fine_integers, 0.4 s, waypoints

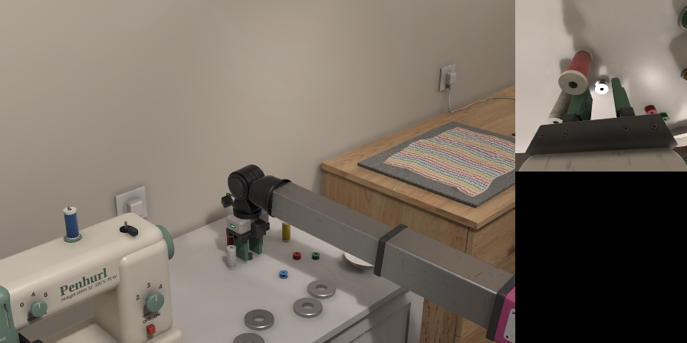R 584 801 23, 0 -1 -100, 71 -70 0, 34. Camera -904 706 899, 91 4 -41, 4 -100 -1
58352,80051,2326,28935,12091,-83,3409

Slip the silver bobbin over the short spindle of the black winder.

58348,80099,1517,28941,12095,-76,3409
